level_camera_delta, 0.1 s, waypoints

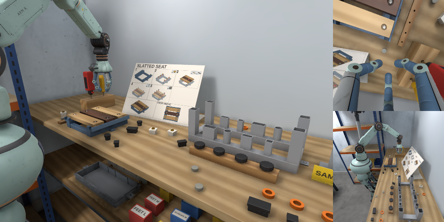R -341 216 1096, -1 100 -1, -62 0 78, 32, tips 0 -24 146, 20 12 146, -21 12 146. Base. Camera 354, 0 30 95, 100 2 0

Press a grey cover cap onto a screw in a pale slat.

R510534501501502499504t500499500i502501501m498501501 B500500500
